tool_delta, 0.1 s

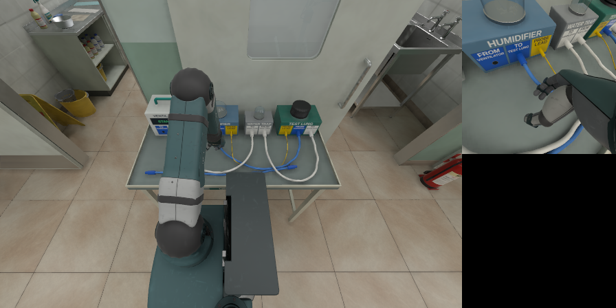R -106 800 614, -51 86 7, 74 40 53, 44, tips 15 14 125, 24 73 125, 6 74 125. Base. Head -90 54. Camera 885, 0 81 58, 100 0 0

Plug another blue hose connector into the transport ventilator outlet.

R494454522498493474499t500502500i500497500m500497500 B500500500 E501500
